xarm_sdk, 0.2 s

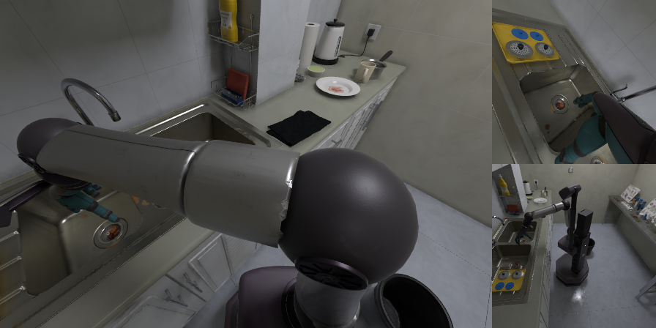R 208 515 944, -4 -10 -99, 29 95 -11, 96, tips 15 -12 123, 24 105 124, 6 106 125, -10 40 66, -22 39 60. Base. Head 2 48. Camera 19 158 1335, 67 2 -74, 4 -100 0
arm.set_servo_cartesian([208.1, 514.9, 943.8, -173.9, -0.7, 163.2])
arm.set_gripper_position(850)
arm.move_thumb(15.1, -12.3, 123.0)
arm.move_index(23.9, 105.4, 124.3)
arm.move_middle(5.9, 106.3, 125.3)
arm.move_ring(-9.9, 40.3, 66.2)
arm.move_little(-21.7, 38.5, 59.8)
base.move(0.0, 0.0, 0.0)
head.move(2.0, 48.1)

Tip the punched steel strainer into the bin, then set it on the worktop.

arm.set_servo_cartesian([192.6, 523.3, 942.2, -174.8, -0.3, 165.5])
arm.move_thumb(14.9, -12.0, 123.1)
arm.move_index(23.6, 105.5, 124.3)
arm.move_middle(5.5, 106.3, 125.3)
arm.move_ring(-9.9, 40.5, 66.1)
arm.move_little(-21.6, 38.5, 59.7)
base.move(-0.1, 0.0, 0.0)
